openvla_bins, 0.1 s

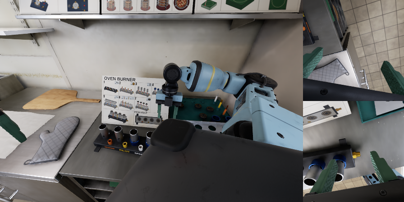R 74 73 533, -3 90 44, 99 10 -14, 62. L -313 103 191, 0 81 59, -57 48 -66, 110. Base. Head -55 36. Camera 536, 0 -81 -59

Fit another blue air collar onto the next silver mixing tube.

148 126 136 128 126 127 144 128 128 128 128 128 128 255 128 128 128 128 128
